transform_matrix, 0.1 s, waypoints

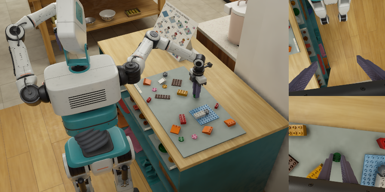R 155 -674 829, 0 0 -100, -100 -7 0, 24. L 440 -6 1171, 0 0 -100, 0 100 0, 128. Base. Camera -1179 69 2165, 71 -22 -67, -32 -95 -3
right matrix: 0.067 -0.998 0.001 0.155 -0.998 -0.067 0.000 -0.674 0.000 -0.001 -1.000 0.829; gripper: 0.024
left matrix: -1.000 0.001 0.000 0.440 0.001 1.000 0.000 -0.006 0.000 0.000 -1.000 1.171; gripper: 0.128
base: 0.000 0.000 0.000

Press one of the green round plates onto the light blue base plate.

right matrix: 0.076 -0.997 0.000 0.139 -0.997 -0.076 0.002 -0.666 -0.002 0.000 -1.000 0.840; gripper: 0.000
left matrix: -1.000 0.000 0.000 0.440 0.000 1.000 0.000 -0.007 0.000 0.000 -1.000 1.171
